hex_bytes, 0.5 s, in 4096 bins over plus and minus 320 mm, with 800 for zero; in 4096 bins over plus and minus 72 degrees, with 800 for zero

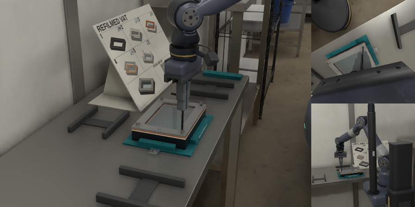R 64 394 887, -1 100 0, -51 0 -86, 4. Base. Camera 1382, 0 40 91, 100 1 0

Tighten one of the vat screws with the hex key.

8007FA830804802BDDFFF800800800
